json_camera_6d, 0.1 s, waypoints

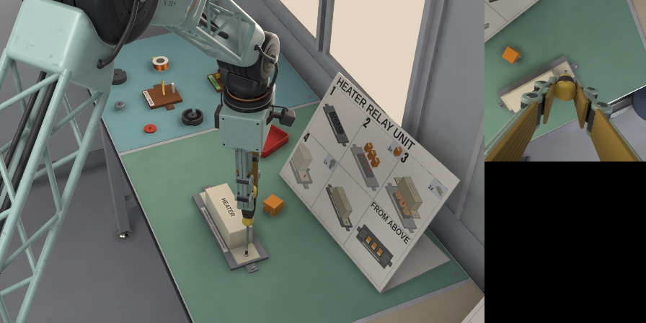R 11 64 1436, 0 75 67, -23 65 -72, 32. Base. Camera 1206, 0 -75 -67
{"arm": {"position": [0.011, 0.064, 1.436], "rotation": [0.972, 0.154, -0.177, -0.234, 0.648, -0.725], "gripper": 0.032}, "base": [0.000, 0.000, 0.000]}

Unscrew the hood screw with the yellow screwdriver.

{"arm": {"position": [0.009, 0.064, 1.437], "rotation": [0.912, -0.274, 0.306, 0.410, 0.607, -0.680], "gripper": 0.000}, "base": [0.000, 0.000, 0.000]}
